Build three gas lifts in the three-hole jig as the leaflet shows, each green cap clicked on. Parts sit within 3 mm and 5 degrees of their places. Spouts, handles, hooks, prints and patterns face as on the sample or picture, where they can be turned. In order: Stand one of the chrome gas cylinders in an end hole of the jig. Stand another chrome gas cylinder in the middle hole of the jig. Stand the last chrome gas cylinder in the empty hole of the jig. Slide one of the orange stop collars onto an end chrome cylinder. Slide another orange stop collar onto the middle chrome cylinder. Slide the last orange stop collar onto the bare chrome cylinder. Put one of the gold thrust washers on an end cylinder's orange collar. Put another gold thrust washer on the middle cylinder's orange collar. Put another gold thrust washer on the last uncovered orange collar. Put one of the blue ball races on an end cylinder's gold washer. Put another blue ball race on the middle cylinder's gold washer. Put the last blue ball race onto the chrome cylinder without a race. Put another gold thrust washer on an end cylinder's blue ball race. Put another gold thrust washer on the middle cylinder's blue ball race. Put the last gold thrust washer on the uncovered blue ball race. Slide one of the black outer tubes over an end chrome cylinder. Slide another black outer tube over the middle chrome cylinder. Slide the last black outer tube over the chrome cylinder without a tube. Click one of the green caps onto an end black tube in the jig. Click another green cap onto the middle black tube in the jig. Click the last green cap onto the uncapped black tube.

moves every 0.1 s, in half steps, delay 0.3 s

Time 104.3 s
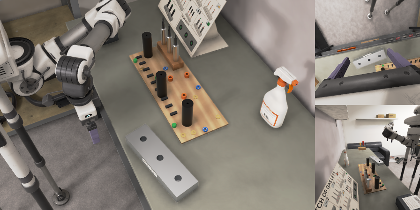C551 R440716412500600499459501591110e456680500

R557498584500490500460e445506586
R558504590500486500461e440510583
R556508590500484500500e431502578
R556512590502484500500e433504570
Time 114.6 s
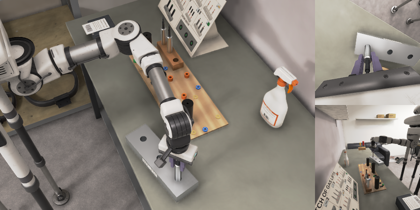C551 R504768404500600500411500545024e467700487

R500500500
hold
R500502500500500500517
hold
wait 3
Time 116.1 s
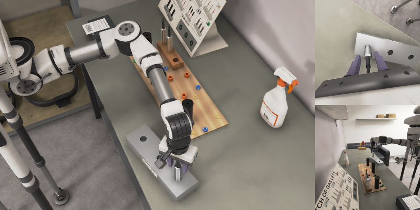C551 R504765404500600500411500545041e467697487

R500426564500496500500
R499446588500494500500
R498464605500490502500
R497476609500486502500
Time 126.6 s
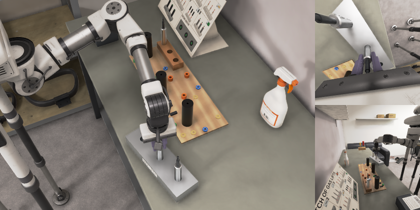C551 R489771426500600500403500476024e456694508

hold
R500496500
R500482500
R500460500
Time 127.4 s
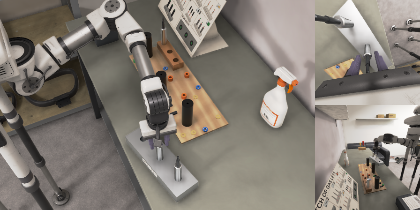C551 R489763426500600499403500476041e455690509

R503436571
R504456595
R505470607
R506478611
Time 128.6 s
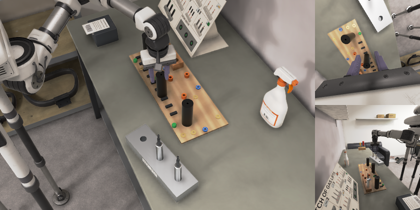C551 R491739482500600499403500477041e420685539

R506500613
R506500613
R504500614
R504500614
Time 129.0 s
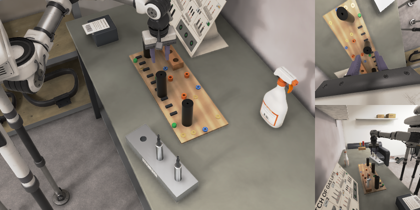C551 R492739504500600499403500476041e411687543

R506502613
R506504613
R506506613
R504506614
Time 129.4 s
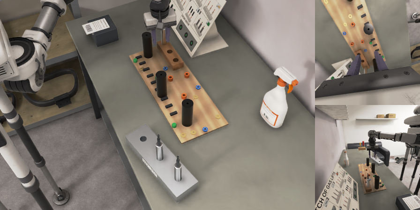C551 R493739531500600499403500476041e404691546

R506508613
R506512611
R507518607
R505524599
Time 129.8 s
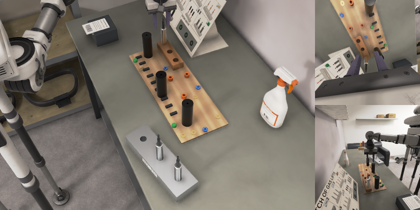C551 R494740556500600499403500476041e404693547

R505530569
R504532536
R503522512
hold
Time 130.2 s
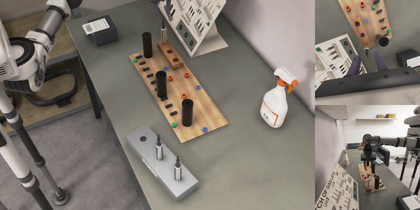C551 R494745576500600499403500476041e410697546

R500500500
hold
hold
hold
hold
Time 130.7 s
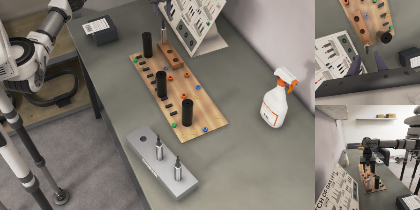C551 R495748578500600500403500476041e410699546

R502516500500502500500
R504534499
R502558500
R502572502
R500578500
R500572500
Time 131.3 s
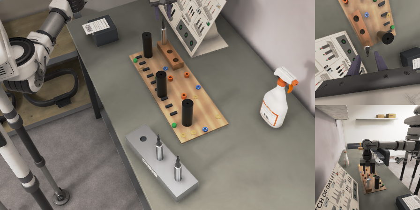C551 R495753577500600500403500477041e410700546

R500554500
R500532500
R500514500
hold
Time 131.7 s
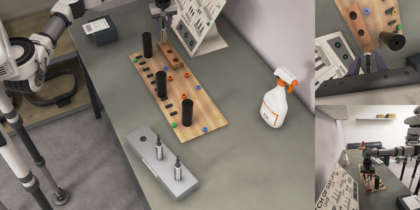C551 R495770578500600500403500477041e410709547

hold
hold
R500500500500500500460
hold
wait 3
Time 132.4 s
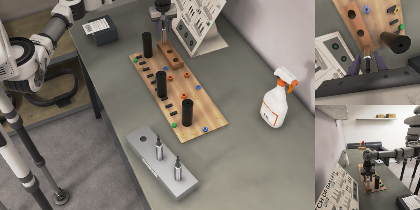C551 R495771578500600500403500477041e410710547

hold
R500490500
R500472500
R500452500
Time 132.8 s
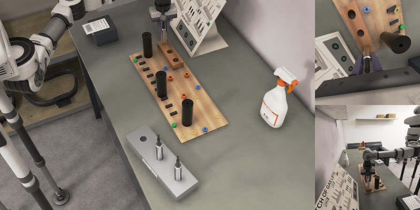C551 R495771578500600500403500477024e410710547

R500434500
R497422486
R490412465
R481416441
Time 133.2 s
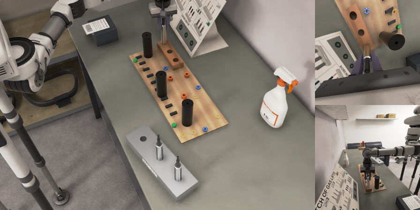C551 R495763578500600500403500477024e410706547

R474430420
R473448406
R472462398
R468472392
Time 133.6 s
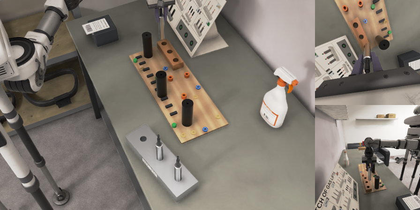C551 R492746566500600500403500477024e403696548

R468478390
R470484390
R472486389
R472490389
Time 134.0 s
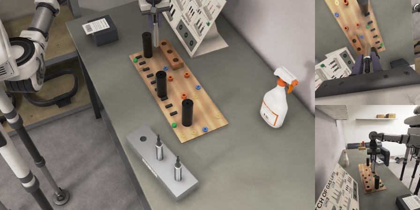C551 R487740547500600501403500477024e397692548

R474492389
R476494389
R477496386e521490493
R478498388
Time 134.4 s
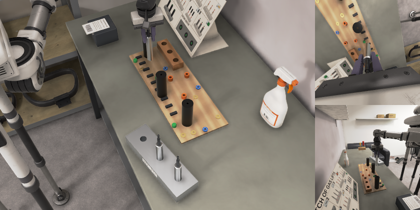C551 R481737523500600501403500477024e393688548

R480498388
R482500387
R485504385
R488508388
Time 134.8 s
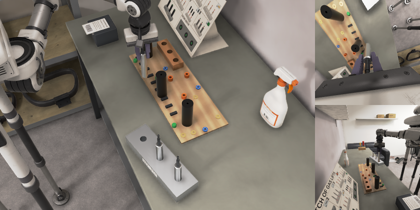C551 R475737497500600500403500477024e399684545

R490512388e579514477
R494520389e590522470
R499530392500500500500e592512460
R503544403e584502453
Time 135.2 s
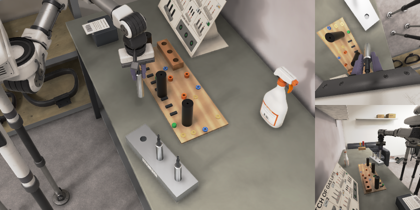C551 R473738475500600500403500477024e408681542

R507560419
R506564443
R502556473
R500536492
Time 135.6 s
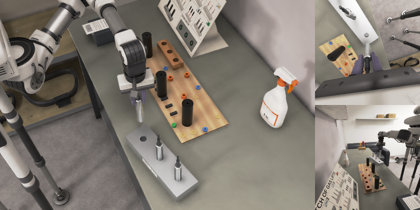C551 R473748451500600501403500477024e431685531

R500516498
hold
hold
hold
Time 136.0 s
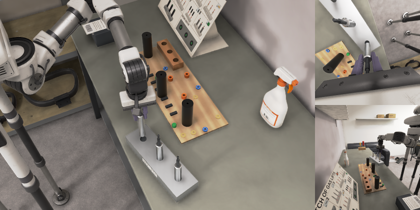C551 R473757447500600500403500477024e436688529

hold
R502512498
R503526495
R503536495
R502540498
R498540500
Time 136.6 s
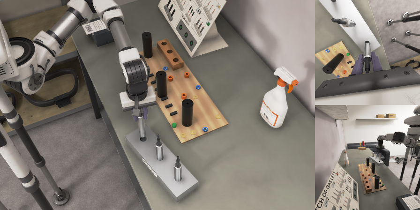C551 R474759447500600500403500477024e437689529

R500538500
R500528500
R500518500
hold
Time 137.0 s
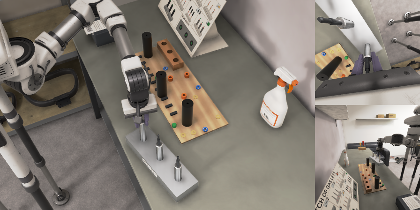C551 R474767447500600500403500477024e439693529

hold
R500502500500500500515
hold
hold
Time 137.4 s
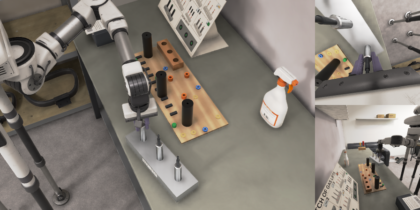C551 R474771447500600500403500477024e439694528

hold
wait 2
R500498500
R500482500
R500462500
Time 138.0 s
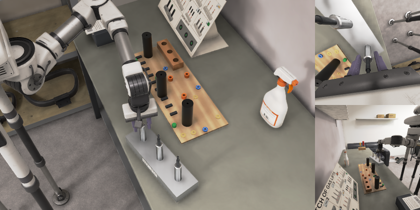C551 R474771447500600500403500477039e439695528

R500436502
R500416502
R506408507500498500500
R514418517
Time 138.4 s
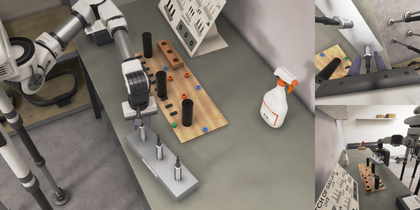C551 R474765447500600500403500477039e438691529

R529450541500490500500
R547484564500482500500
R555516576500476500500
R558536579500472500500
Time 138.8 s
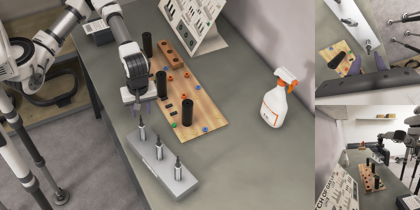C551 R476747449501600500403501476039e432684530

R558548577500472500500
R555552576500472500500
R553556572500472500500
R553560572502472500500
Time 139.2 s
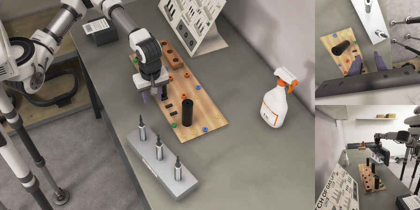C551 R486750463500600500408500461039e429687534

R553562572502474498500
R552562571500474498500
R552564569500474498500
R549568567502476500500
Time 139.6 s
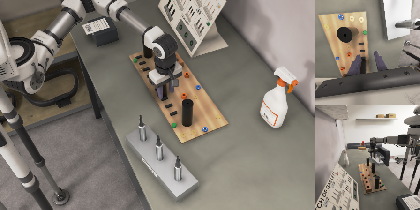C551 R499764481499600500420500440039e428695537

R544570560502482500500
R538570551500488498500
R526558533500494498500
R514544515
